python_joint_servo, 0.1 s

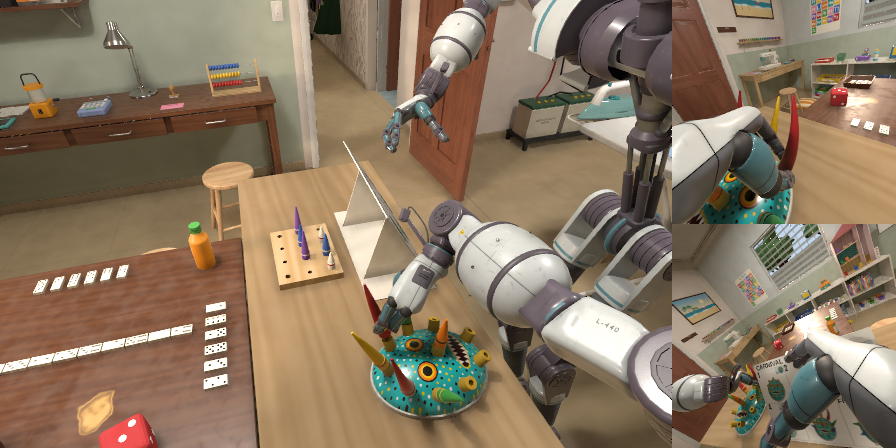R joints 52 108 -78 136 -147 -21 -76, 382 -282 1077, -1 91 -42, 100 2 1, 119, tips 21 -14 152, 30 130 154, 6 130 154. L joints 74 42 -94 123 12 -106 147, 596 140 876, 41 -11 -91, -50 -85 -13, 9, tips 22 -37 153, 24 -77 155, 9 -56 78. Torso joints 525. Base. Camera 763 661 1541, -12 -79 -60, -98 18 -4
right.servo_j([0.909, 1.877, -1.354, 2.381, -2.570, -0.374, -1.332])
right.gripper.move(0.119)
right.move_thumb(0.021, -0.014, 0.152)
right.move_index(0.030, 0.130, 0.154)
right.move_middle(0.006, 0.130, 0.154)
left.servo_j([1.294, 0.734, -1.643, 2.149, 0.202, -1.849, 2.565])
left.gripper.move(0.009)
left.move_thumb(0.022, -0.037, 0.153)
left.move_index(0.024, -0.077, 0.155)
left.move_middle(0.009, -0.056, 0.078)
torso.move(0.525)
base.move(0.000, 0.000, 0.000)

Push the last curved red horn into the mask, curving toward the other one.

right.move_thumb(0.021, -0.013, 0.152)
right.move_middle(0.006, 0.130, 0.155)
left.servo_j([1.287, 0.737, -1.646, 2.147, 0.195, -1.844, 2.567])
left.gripper.move(0.000)
left.move_thumb(0.023, -0.049, 0.150)
left.move_index(0.025, -0.065, 0.151)
